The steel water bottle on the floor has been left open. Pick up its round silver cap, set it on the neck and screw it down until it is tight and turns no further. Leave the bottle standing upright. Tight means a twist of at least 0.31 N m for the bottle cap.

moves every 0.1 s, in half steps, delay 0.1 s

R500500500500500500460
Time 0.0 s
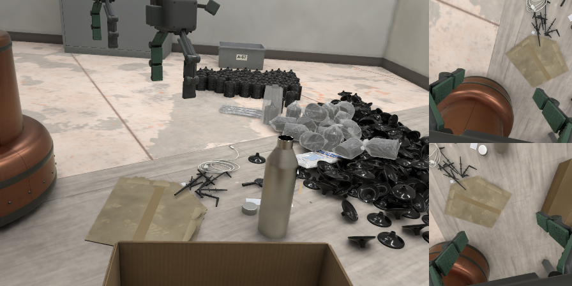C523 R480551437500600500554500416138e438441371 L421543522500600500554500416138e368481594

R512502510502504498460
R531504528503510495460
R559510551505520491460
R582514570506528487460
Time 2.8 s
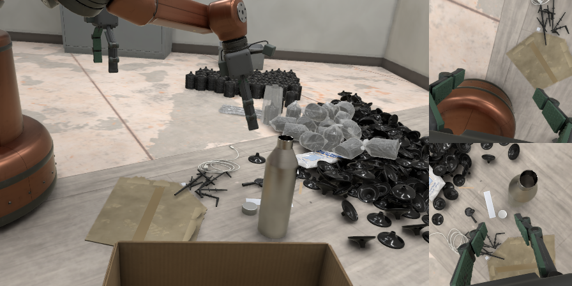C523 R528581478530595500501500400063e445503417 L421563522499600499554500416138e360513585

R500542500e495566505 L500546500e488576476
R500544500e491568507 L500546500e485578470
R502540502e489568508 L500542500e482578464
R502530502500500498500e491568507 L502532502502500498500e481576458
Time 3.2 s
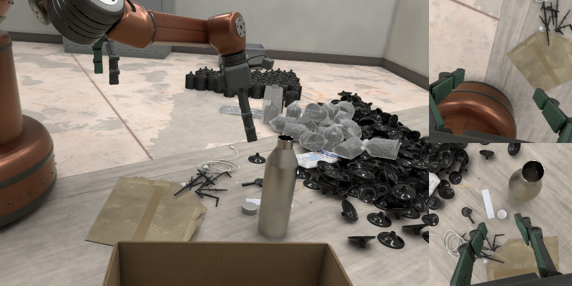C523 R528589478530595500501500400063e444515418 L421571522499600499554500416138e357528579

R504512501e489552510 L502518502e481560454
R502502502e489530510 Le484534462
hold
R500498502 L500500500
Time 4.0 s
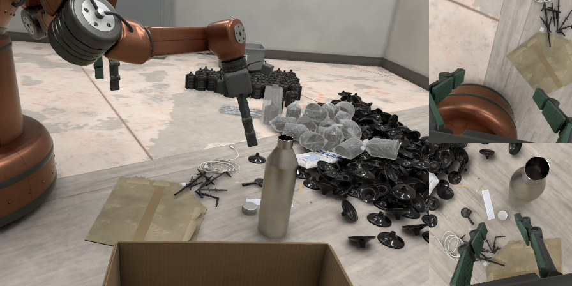C523 R529590479531595500501500400063e442522420 L421573522500600500554500416138e354536573

R504542501500506500500 L500500500
R506572501500512500500
R509594503500516500500
R509610503500520498500
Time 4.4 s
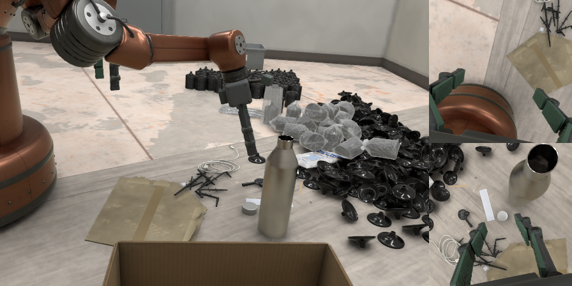C523 R530601479530595498494500400063e441524425 L421573522500600500554500416138e354536573

R511616504500520498500
R511614502500516498500
R511604502
R507590503
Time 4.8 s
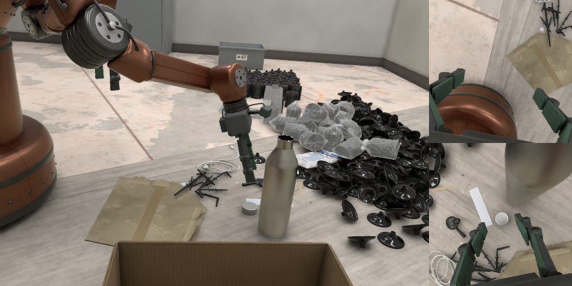C523 R533622479530595495484500401063e442527439 L421573522500600500554500416138e354536573

R507570503
R504544501
R502520500
hold
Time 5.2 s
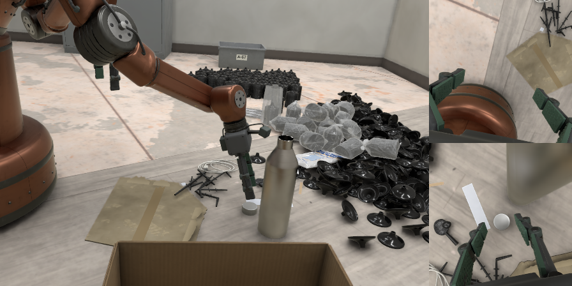C523 R533632480531595495484500401063e444527446 L421573522500600500554500416138e354536573

hold
R500500498500502500500
hold
hold
R500510500
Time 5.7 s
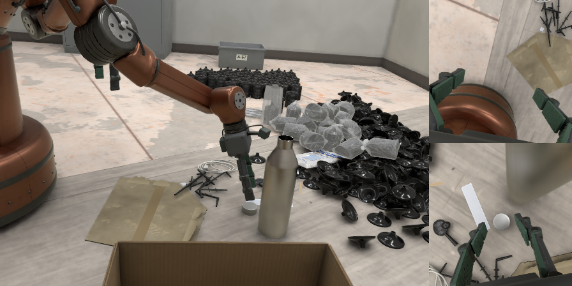C523 R533633480531595495483500401063e444527447 L421573522500600500554500416138e354536573

R500528502
R502544502
R502552502
R502548500
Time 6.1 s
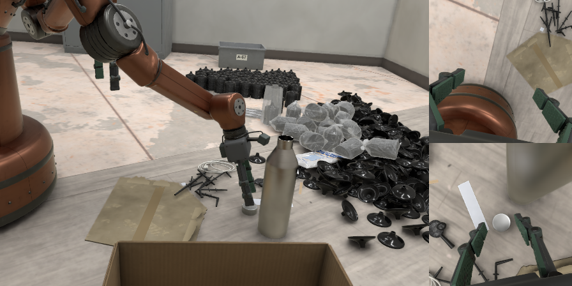C523 R534640480531595495483500401063e446526454 L421573522500600500554500416138e354536573

R500542500
R493534509502500502500e527474571
R490526516503498504500e525476555
R498514502500500500500e522480537
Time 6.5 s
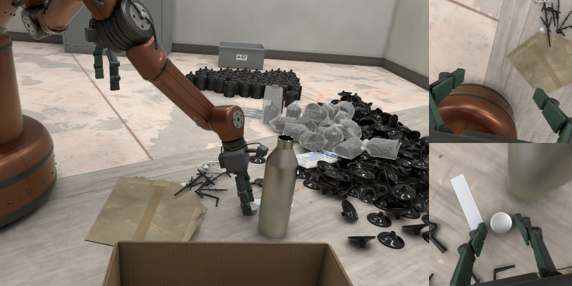C523 R533647482530595496484501401063e451522467 L421573522500600500554500416138e354535573

R510504486e515486520
R512498484498502498500e509492509
hold
hold
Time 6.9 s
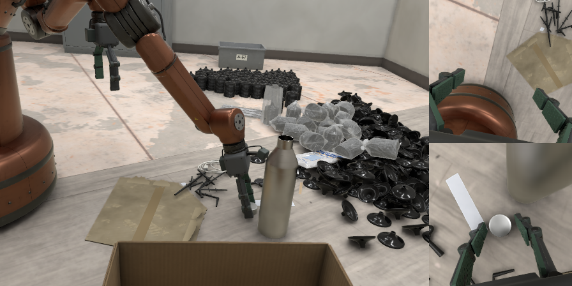C523 R534647480530595495483500401063e453521470 L421573522500600500554500416138e354536573

R500498500500500500460
R500498500500500500460
R500498500500500500460
R498500500500500500460
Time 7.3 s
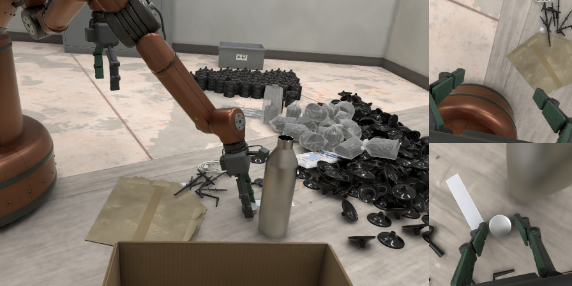C523 R534647480530595495483500401053e453520470 L421573522500600500554500416138e354536573

R498500500500500500460
R498500500500500500460
R500500500500500500490
R500500500500500500490
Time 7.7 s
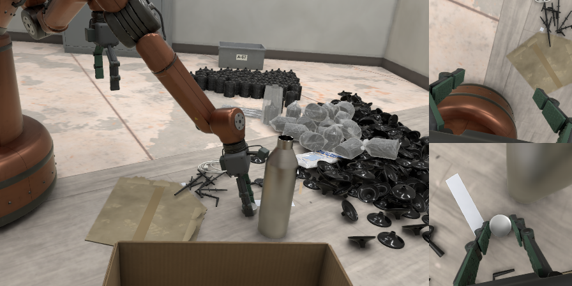C523 R534647480530595495483500401044e453520470 L421573522500600500554500416138e354536573

R500500500500500500490
hold
hold
hold
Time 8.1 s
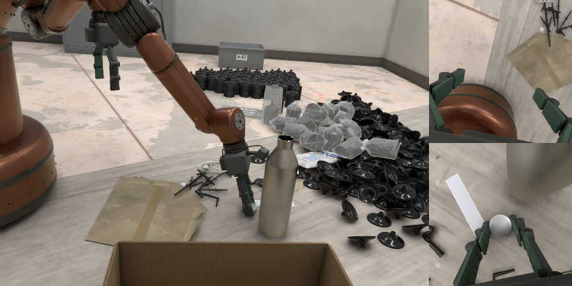C523 R534647480530595495483500401044e453520469 L421573522500600500554500416138e354536573

R492500503e497506478
R494496503e497510456
R494490501e496512436
R498482498e497510428
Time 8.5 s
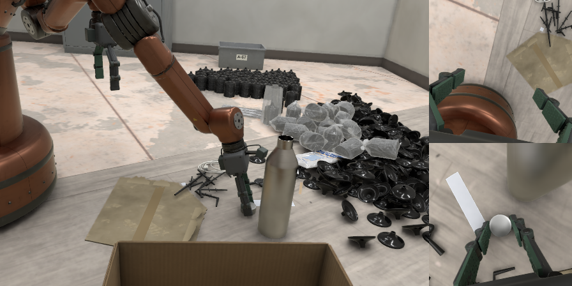C523 R533647480530595494483500401044e452522463 L421573522500600500554500416138e354536573

R496472499
R492464501
R486452502
R482446503
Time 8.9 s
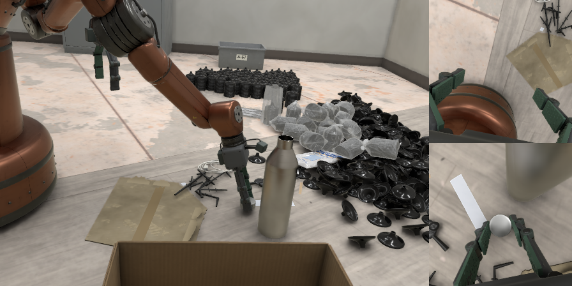C523 R532641480531595494483500401044e452523448 L421573522500600500554500416138e354536573

R486458500
hold
hold
hold
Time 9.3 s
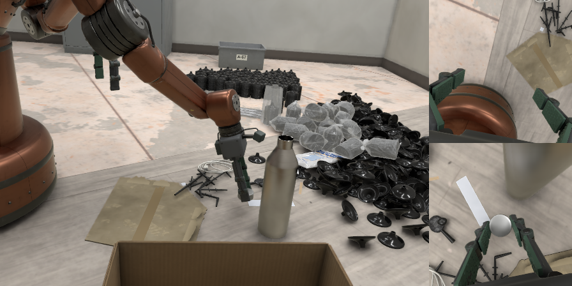C523 R530635480530595495483500401044e451522440 L421573522500600500554500416138e354536573

hold
R500482502
R500462502500498500500 L502500500500502498486
R502434500500490500500 L517500491501508492500
R502414498500478500500 L536502482501516482500
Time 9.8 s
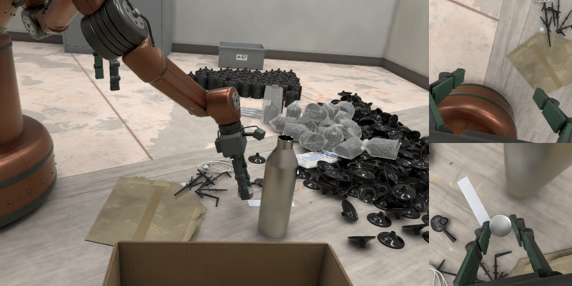C523 R530631481531595495484500401044e451521435 L421573522501600500554500416134e354535573

R500394498500464502500 L562506468503526469500
R500378500500452502500e530434398 L580506457503534457500
R500368502500446502500e539418401 L601508446504542447500
R498366502500444502500e542408408 L614508439502550439500
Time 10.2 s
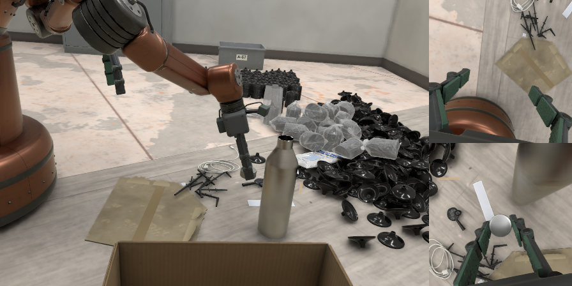C523 R530611480531595502507500400044e455511417 L433575516521598500538492408124e360533577

R498366502500446502500e540402421 L622510436504554437500
R502366500500446502500e539396429 L621510434504554435500
R511368490500446502500e539388437 L621508434503554433500
R523378478500444502500e538384445 L619508435502554435500
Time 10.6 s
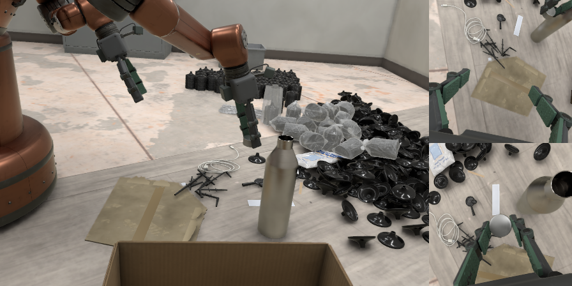C523 R530587480529595513541500409044e462492403 L455577504555583490501488401124e367529581

R546408456500444502500 L610506440502550439500
R567440439500446502500 L596502444501546445500
R571472434500454500500 L574504454501538457500
R558488444502466500500 L556502467501528467500e509500482
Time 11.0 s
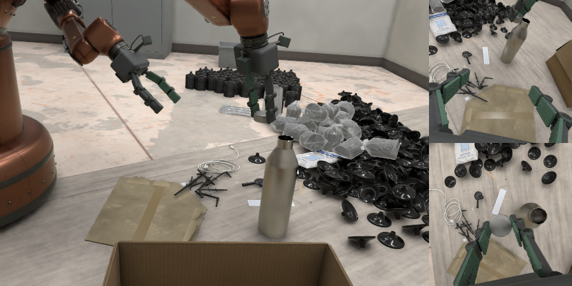C523 R539572472521595521570500428044e467475397 L475578493576559472468496405124e372528580

R533496466500480498500 L531502481499516482500
hold
hold
hold
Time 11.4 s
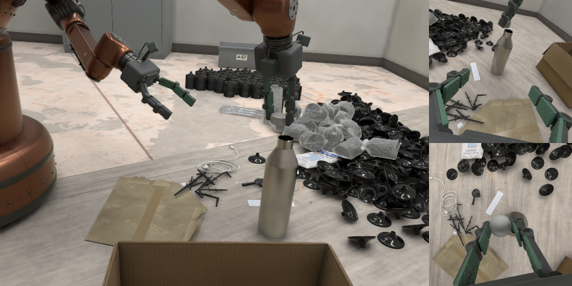C523 R545571466519595524578500437044e468474397 L481579489579550464458500409124e372528578

R500498500500500500500
hold
hold
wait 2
R507504483
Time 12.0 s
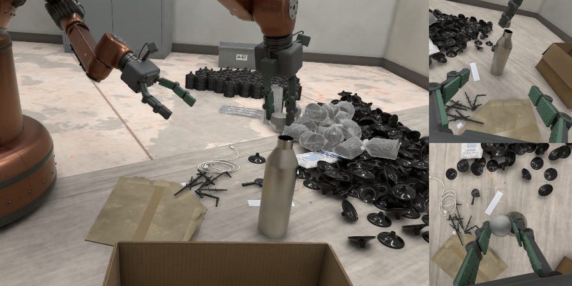C523 R545571466519595524578500437044e468474397 L481579489579550464459500409124e372528578

R515510465
R519518456
R516522461
R512524474
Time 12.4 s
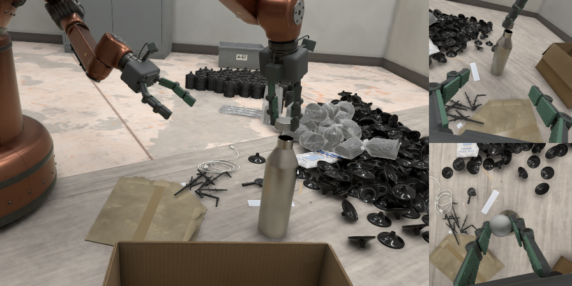C523 R548574460519595524578500437044e468474397 L481579489579550464459500409124e372528578

R506522485
hold
R500504500
hold
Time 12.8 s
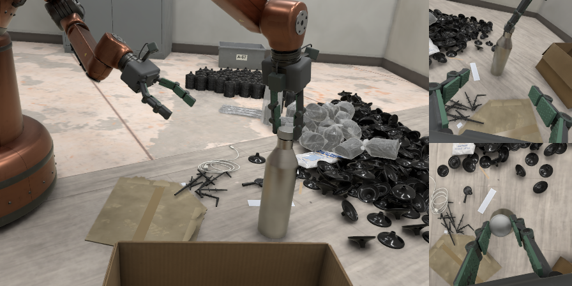C523 R549577458519595524578500437044e467476398 L481578489579550464459500409124e372528578

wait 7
R500504500
R500510500
R498514500
R500512500
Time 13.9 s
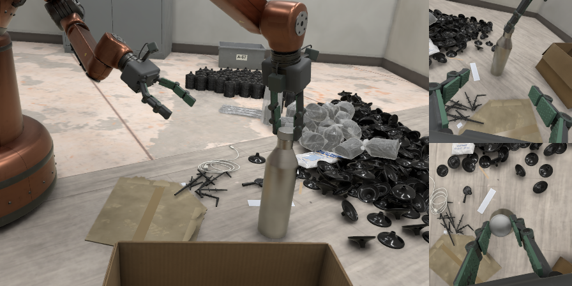C523 R549578458519595524578500437044e467477398 L481579489579550464459500409124e372528578

R498510500
R500512500
R498512500
R500512500
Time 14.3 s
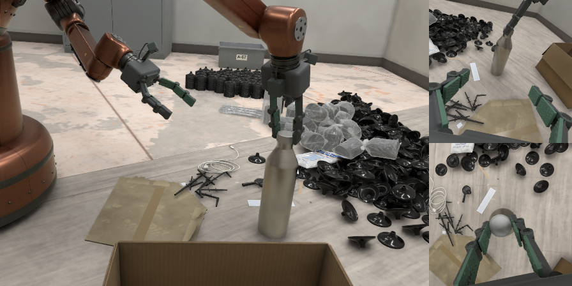C523 R549580458519595524578500437044e467479399 L481578489579550464459500409124e372528578

R500512500
R500516500
R498518500
R498500500
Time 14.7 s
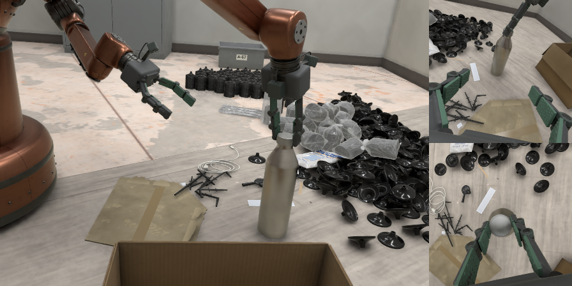C523 R549581458519595524578500437044e467479400 L480578489579550464459500409124e372528578

hold
hold
R500500500
hold
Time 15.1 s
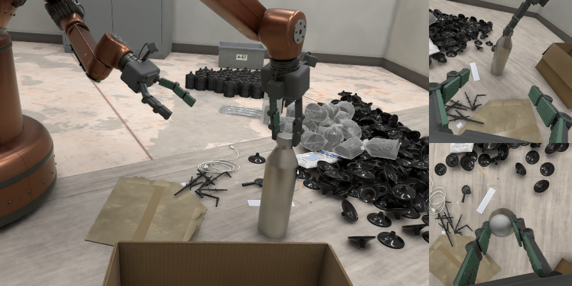C523 R549581458519595524578500437044e467479399 L481578489579550464459500409124e372528578

hold
R500502500500516500500
R498502500500532500500
R498502500500544500500
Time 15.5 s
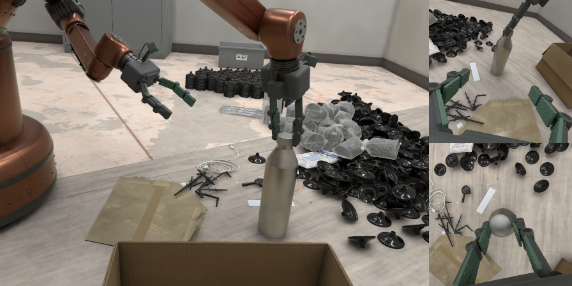C523 R549581458520595523575500433044e467479399 L481578489579550464459500409124e372528578

R498502500500546500500
R500502500500538500500
R500502500500526500518
hold
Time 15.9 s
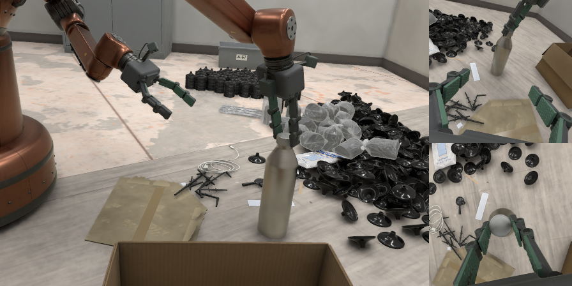C523 R548581458526595517555500416044e465482398 L481578489579550464459500409124e372528578

R500502500
hold
hold
hold
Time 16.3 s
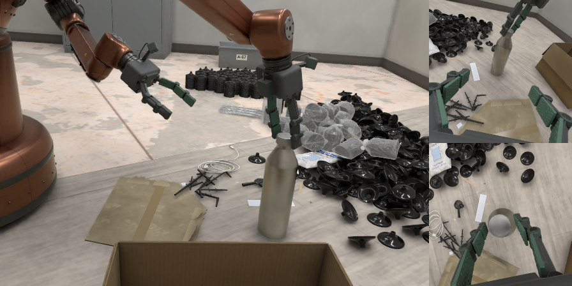C523 R548581458526595516552500415062e465482398 L481578489579550464459500409124e372528578

R500498500500498500500
R498498498498480502500
R498498498495458505500
R500498498491430507500
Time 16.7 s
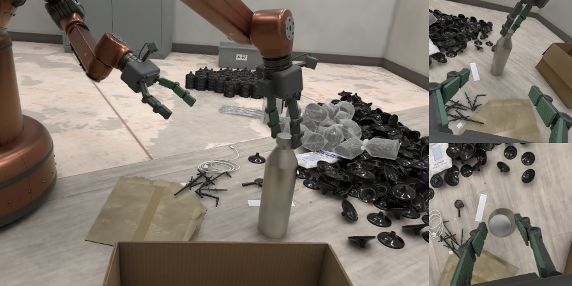C523 R548582458524595517558500418062e466481399 L481578489579550464459500409124e372528578

R502498498489412510500
R502498500487400508500
R502498502487394506500
R501500504485392504500
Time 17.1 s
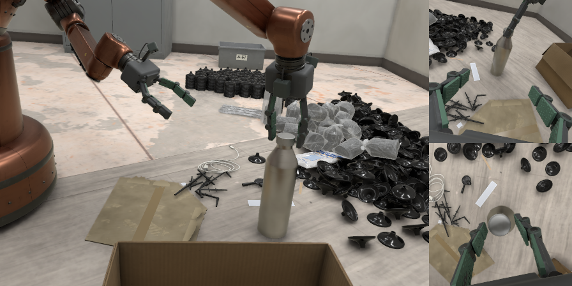C523 R549581457509598520592500462062e472479406 L481579489579550464459500409124e372528578

R502498502484392501500
R500500502484392499500
R502498500483392495500
R500500502485392492500
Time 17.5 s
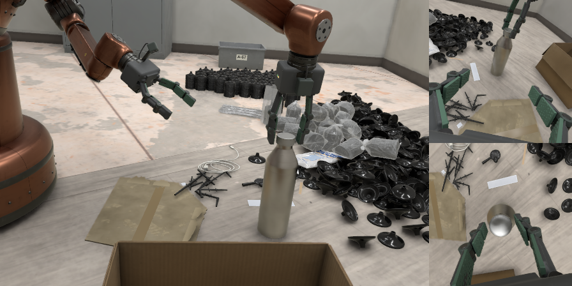C523 R549582458496599512596500530062e477480416 L481579489579550464459500409124e372528578

R498498502486396490500e510490515
R498500502488410490500
R500498502493428491460
R498500500495456495460
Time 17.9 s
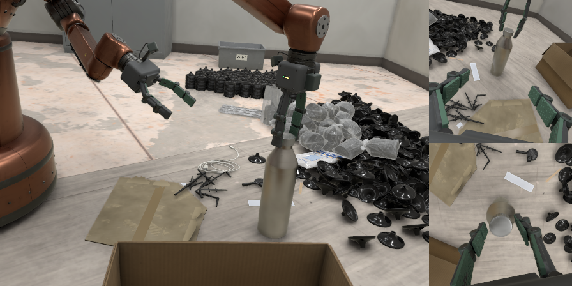C523 R549582458498600501560500580062e478479418 L481578489579550464459500409124e372527578

R500500498499480496460
R498498498500496498460
R500498500500500500460
R500498500500500500490
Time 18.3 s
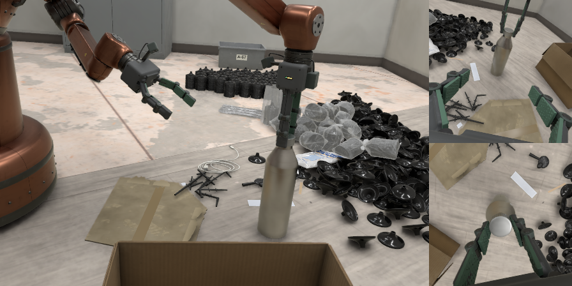C523 R549582458500600500548500588044e478479417 L481579489579550464459500409124e372527578

R500498500500500500490
R500498500500500500490
hold
hold
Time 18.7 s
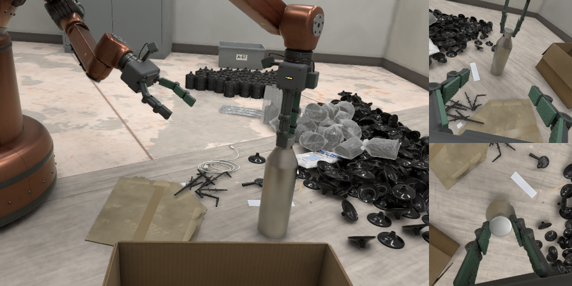C523 R549582458500600500548500588044e478479417 L481579489579550464459500409124e372527578

hold
hold
R500502498500514500500
R500504498500530500500
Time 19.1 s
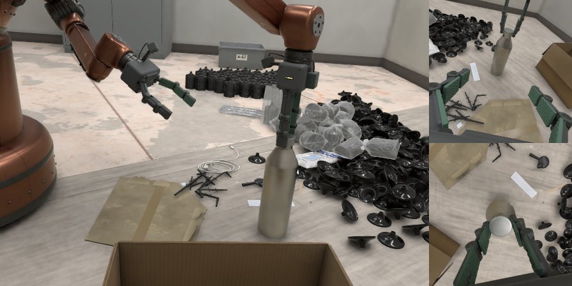C523 R549582458500600500548500588044e478479417 L481579489579550464459500409124e372527578

R500504500500550500500
R500504500500566500500
R498504500500586500500
R498504500500600500500
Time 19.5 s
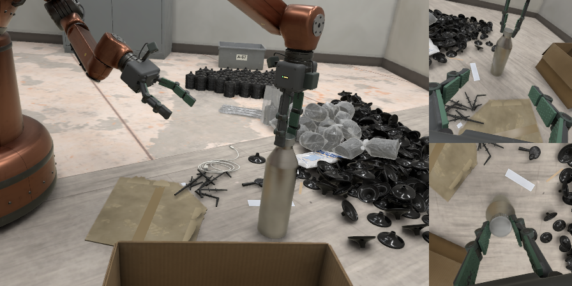C523 R549582458500600500574500567044e478480417 L481578489579550464459500409124e372527578

R498506500500608500500e498508500
R500504500500608500500
R500504500500610500500
R500504500500610500500
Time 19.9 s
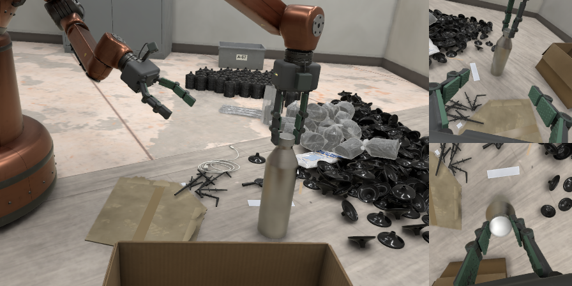C523 R549582458500600500600500506044e477482417 L481579489579550464459500409124e372528578

R498504500500610500500
R500504500500610500500
R500504500500610500500
R500504500500610500500e494510501
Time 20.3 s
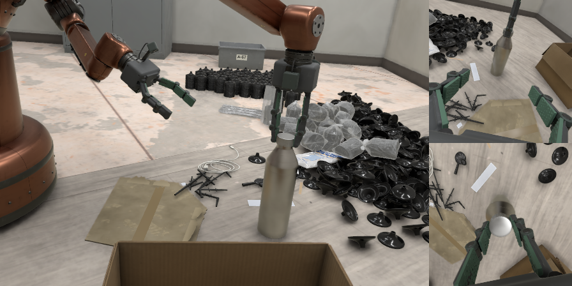C523 R549582458500600500580500440044e476484417 L481578489579550464459500409124e372528578

R498504500500610500500
R500506500500610500500
R500504498500610500500
R500504498500610500500
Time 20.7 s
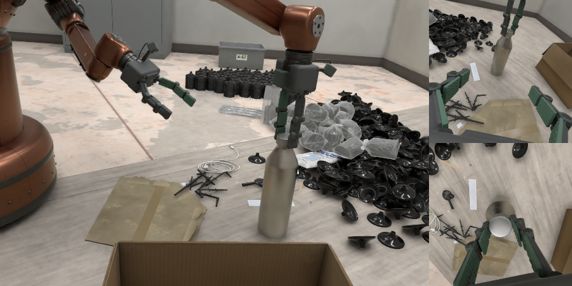C523 R549582458500600500523500403044e475486418 L481578489579550464459500409124e372528578

R498506500500610498500
R498506500500610500500
R498504500500610500500e492514501
R500504498500610500500
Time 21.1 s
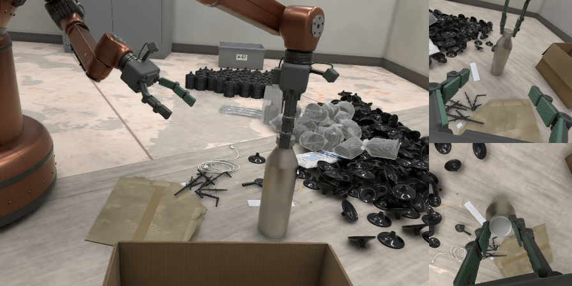C523 R549582458500600500455500411044e473490418 L481578489579550464459500409124e372528578

R498504500500610498500
R500506500500608498500
R500504498500596500500
R500504498500582500500
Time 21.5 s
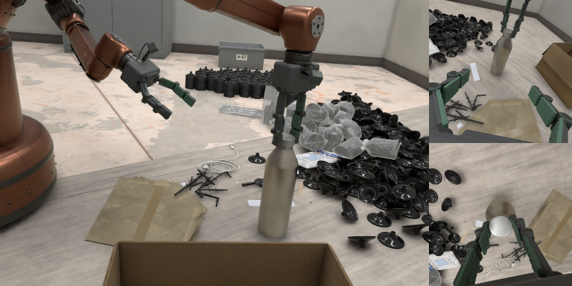C523 R549582458500600500409500460044e472493419 L481578489579550464459500409124e372528578

R498504498500564498500
R498504500500552498500e494506501
R498504500500538500500
R498504502500528500500
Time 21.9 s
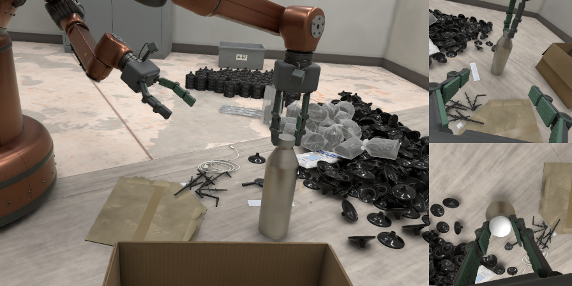C523 R549583458500600500400500498044e471494420 L481578489579550464459500409124e372527578

R498504502500516500500
hold
hold
R498504502
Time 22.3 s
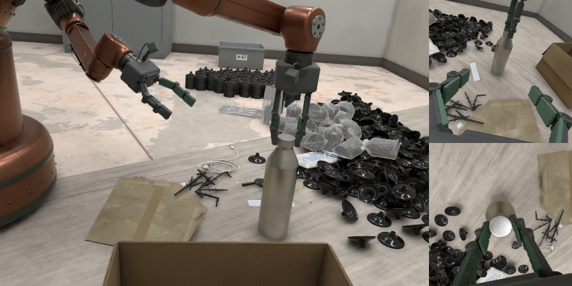C523 R549583458500600500400500508044e471494420 L481578489579550464459500409124e372527578

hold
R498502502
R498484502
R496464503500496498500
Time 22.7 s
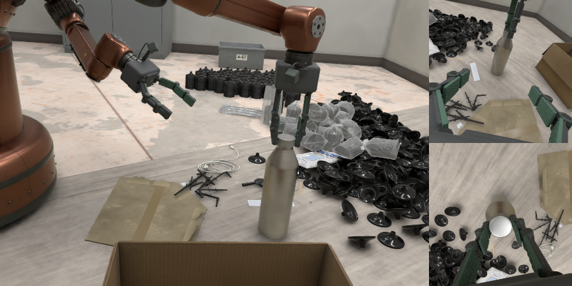C523 R549583458500600500400500508044e471494420 L481579489579550464459500409124e372527578

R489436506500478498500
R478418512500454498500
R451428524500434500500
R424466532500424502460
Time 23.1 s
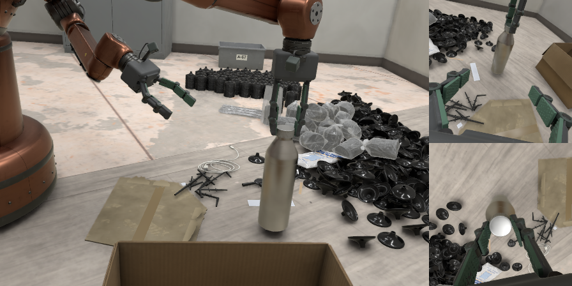C523 R546572459502600499401502490045e470489412 L481578489579550464459500409124e372527578

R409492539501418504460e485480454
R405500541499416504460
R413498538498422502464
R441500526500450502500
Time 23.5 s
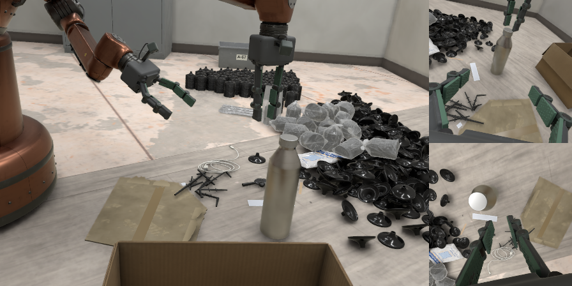C523 R531569467501600499419501442023e467486404 L481578489579550464459500409124e372527578

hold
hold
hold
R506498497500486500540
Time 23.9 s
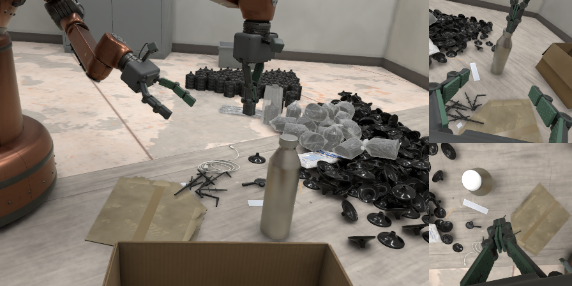C523 R526569469501600500429500430000e467486403 L481579489579550464459500409124e372527578

R513498494500470498540
R525500490500450498540
R532502487500436500540
R538500484500422500540
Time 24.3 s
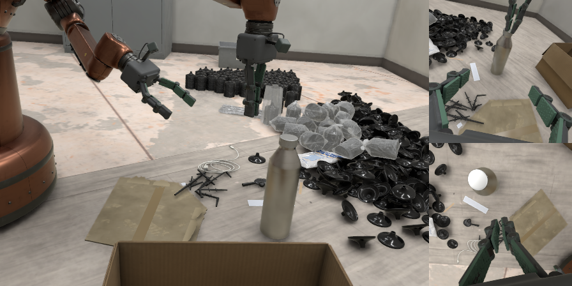C523 R528569467501600500445501416017e468484404 L481578489579550464459500409124e372527578

R540500482498416500540
R542500481498412500534
R544502481500412500500
R544500481500410500500
